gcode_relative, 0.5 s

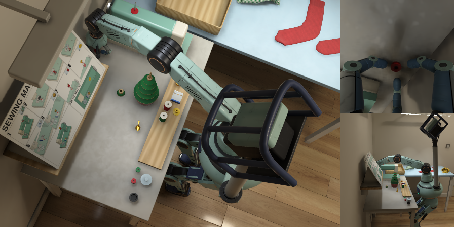R 639 -196 10, 6 -1 -100, 100 -4 6, 47, tips 0 -31 133, 27 15 133, -27 16 133. Base. Camera 233 579 1637, -1 -36 -93, -93 -35 14

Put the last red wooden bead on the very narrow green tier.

G91 G1 X0.0 Y-0.1 Z-7.7 A0.0 B0.0 C0.0 S30.8
M100 (thumb) 0.0 9.6 -0.7
M100 (index) -8.2 -4.5 -0.1
M100 (middle) 8.4 -4.6 -0.2
